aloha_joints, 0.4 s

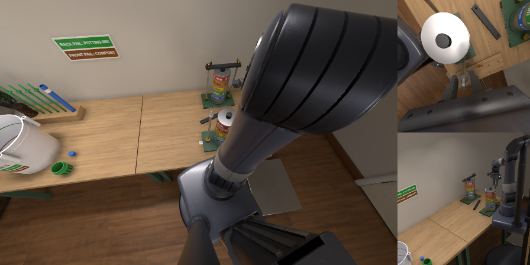R joints 48 6 109 0 65 -114, 265 -224 1075, 0 -1 -100, 92 -40 1, 29. Torso joints 547. Base. Head -23 61. Camera 1 128 1555, 45 -19 -87, -38 -92 0
[0.829, 0.109, 1.898, -0.001, 1.126, -1.990, 0.27, 0.547, 0.000, 0.000, 0.000, -0.394, 1.059]

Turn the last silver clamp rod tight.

[0.829, 0.110, 1.898, -0.002, 1.128, -1.860, 0.07, 0.547, 0.000, 0.000, 0.000, -0.394, 1.059]
